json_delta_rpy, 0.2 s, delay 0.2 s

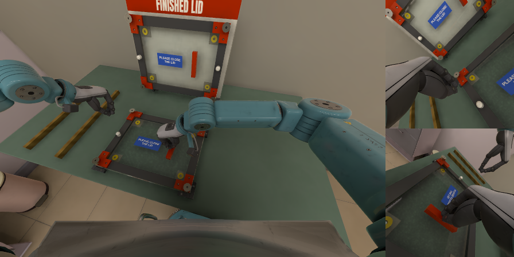R 392 81 58, 0 0 -100, 29 96 0, 0, tips 15 42 124, 24 50 125, 6 50 125. L 493 319 134, -1 0 -100, -95 31 1, 0, tips 16 -42 124, 23 -52 125, 7 -50 125. Base. Head 0 55. Camera 161 0 500, 57 0 -82, 0 -100 0

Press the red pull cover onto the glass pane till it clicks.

{"right": {"position": {"x": -0.1, "y": 0.0, "z": -2.6}, "thumb": {"thumb_x": -2.1, "thumb_y": -15.4, "thumb_z": 8.1}, "index": {"index_x": 2.4, "index_y": 8.0, "index_z": 3.9}, "middle": {"middle_x": 1.3, "middle_y": 7.8, "middle_z": 5.3}}}
